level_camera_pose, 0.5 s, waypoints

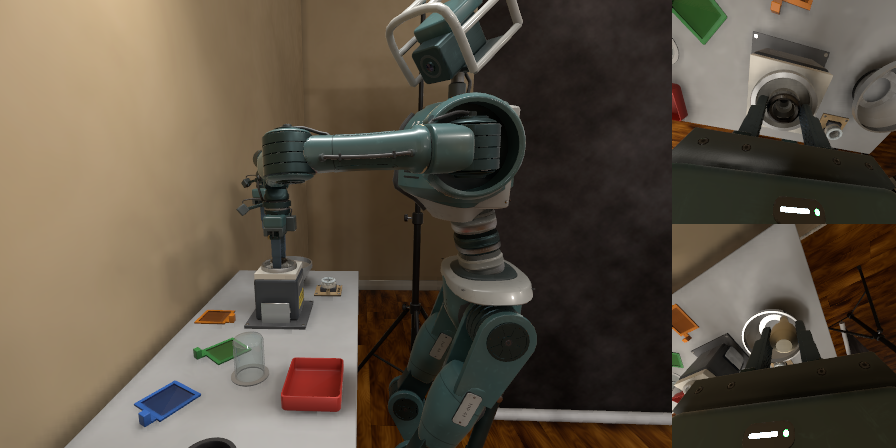R -224 237 1214, 1 100 1, 29 -1 96, 32. L -148 275 927, 0 100 -1, 6 1 100, 45. Base. Camera 425, 0 19 98, 100 1 0
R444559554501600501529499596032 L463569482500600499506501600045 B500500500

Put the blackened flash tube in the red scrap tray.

R444559554501600501529499596024 L463566482500600499506501600033
